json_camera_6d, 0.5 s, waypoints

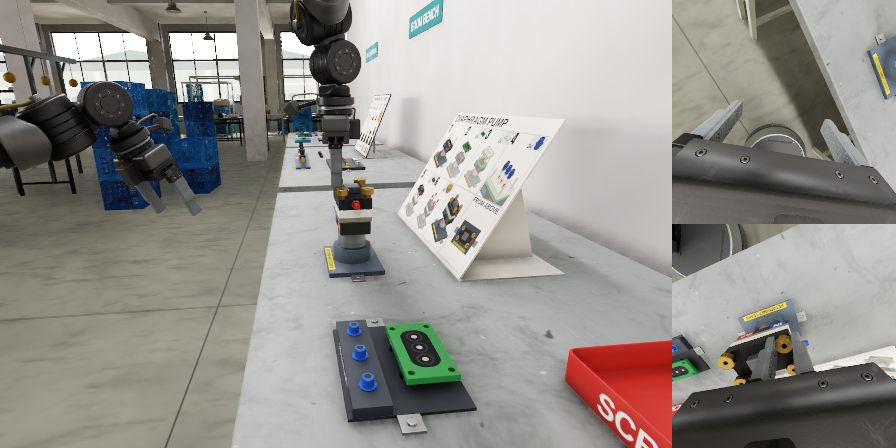R 1 -85 764, 2 96 29, 1 -29 96, 21. L -307 -33 758, 34 78 52, 80 5 -59, 110. Base. Camera 298, -2 -96 -29
{"right": {"position": [0.001, -0.085, 0.764], "rotation": [-1.000, 0.012, 0.013, 0.009, -0.294, 0.956], "gripper": 0.021}, "left": {"position": [-0.307, -0.033, 0.758], "rotation": [0.488, -0.622, 0.612, 0.804, 0.049, -0.592], "gripper": 0.110}, "base": [0.000, 0.000, 0.000]}

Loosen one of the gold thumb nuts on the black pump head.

{"right": {"position": [0.002, -0.086, 0.765], "rotation": [-0.362, 0.282, -0.888, -0.932, -0.095, 0.350], "gripper": 0.000}, "left": {"position": [-0.307, -0.033, 0.759], "rotation": [0.488, -0.621, 0.613, 0.804, 0.048, -0.592], "gripper": 0.110}, "base": [0.000, 0.000, 0.000]}
